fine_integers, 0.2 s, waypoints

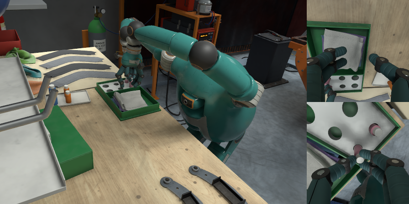R 297 -299 80, -10 4 -99, -84 -54 6, 3, tips 0 -10 144, 12 11 146, -12 10 146. L 427 -126 154, 8 -7 -99, 99 -12 9, 39, tips 0 29 145, 12 -28 146, -12 -28 146. Base. Camera 978 697 654, -56 -66 -51, -79 61 7
29669,-29855,7965,27412,-14991,-1759,309,0,-1002,14443,1152,1080,14581,-1151,954,14586,42658,-12648,15432,22779,20097,288,3945,0,2886,14548,1151,-2777,14643,-1152,-2760,14636,0,0,0

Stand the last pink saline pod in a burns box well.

29669,-29855,7165,27421,-14993,-1748,0,0,-380,14171,1151,750,14496,-1152,401,14387,42664,-12612,15389,22699,20051,337,3935,0,2820,14543,1151,-2726,14634,-1151,-2772,14629,0,9,-3
